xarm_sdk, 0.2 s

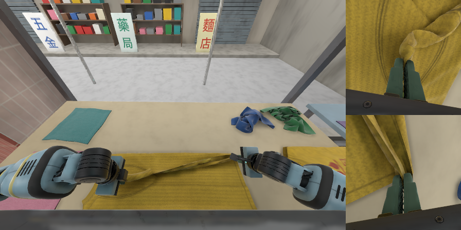R 406 -313 843, 52 -1 -85, 85 0 52, 4. L 299 201 879, 11 0 -99, 99 -1 11, 4. Base. Head 0 45. Camera 155 0 1389, 71 0 -71, 0 -100 0
right.set_servo_cartesian([406.0, -312.9, 842.6, 148.7, 0.4, 89.6])
right.set_gripper_position(30)
left.set_servo_cartesian([298.9, 201.1, 878.7, 173.5, -0.2, 89.5])
left.set_gripper_position(33)
base.move(0.0, 0.0, 0.0)
head.move(0.0, 45.0)

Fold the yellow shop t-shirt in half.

right.set_servo_cartesian([403.5, -312.8, 834.3, 146.2, 0.9, 89.6])
right.set_gripper_position(39)
left.set_servo_cartesian([290.8, 202.0, 849.6, 173.2, -0.2, 89.6])
left.set_gripper_position(51)
base.move(-0.1, 0.0, 0.0)
head.move(0.0, 45.1)
